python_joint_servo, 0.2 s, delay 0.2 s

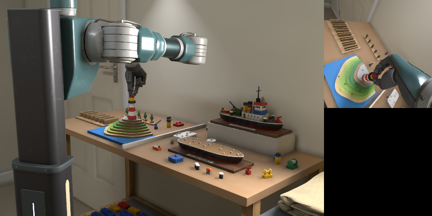R joints 83 27 -86 96 56 -80 72, 590 4 984, -12 3 -99, 99 -1 -12, 12, tips 14 32 124, 23 57 124, 6 60 125, -10 41 62, -22 40 56. Torso joints 722. Base. Camera -962 -595 1279, 94 28 -21, 29 -96 0
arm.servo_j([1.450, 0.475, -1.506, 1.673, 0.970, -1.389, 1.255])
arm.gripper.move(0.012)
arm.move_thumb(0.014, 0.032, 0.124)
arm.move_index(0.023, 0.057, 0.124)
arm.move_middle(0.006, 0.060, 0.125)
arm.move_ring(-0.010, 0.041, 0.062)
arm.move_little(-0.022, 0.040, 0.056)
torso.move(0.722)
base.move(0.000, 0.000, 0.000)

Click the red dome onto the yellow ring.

arm.servo_j([1.452, 0.474, -1.504, 1.679, 0.972, -1.396, 1.259])
arm.gripper.move(0.000)
arm.move_thumb(0.016, 0.039, 0.123)
arm.move_index(0.023, 0.056, 0.124)
arm.move_middle(0.006, 0.058, 0.123)
arm.move_little(-0.021, 0.040, 0.056)
